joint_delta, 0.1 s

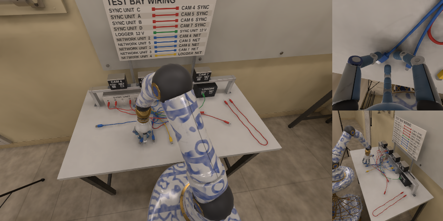R joints -23 36 2 111 14 40 127, 413 215 820, -16 12 -98, -39 -92 -4, 32, tips 0 -24 147, 20 12 147, -21 12 147. Torso joints 504. Base. Head -8 50. Camera 16 140 1524, 64 -9 -77, -14 -99 0

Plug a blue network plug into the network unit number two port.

R500505501500501496499489t500505500i495497500m505497500 B500500500
